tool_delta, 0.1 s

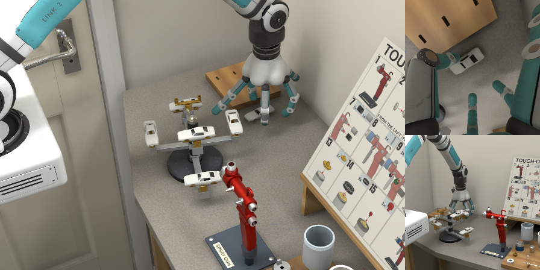R 102 988 1217, 0 100 0, 51 0 -86, 80, tips 0 -48 147, 113 -36 129, 28 39 147, -28 39 146, -112 -36 130. Base. Camera 1030, -3 66 75, 100 4 0

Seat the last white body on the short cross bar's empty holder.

R500500516500500501501t500500500i501499499m501500500r500500500l498499498 B500500500
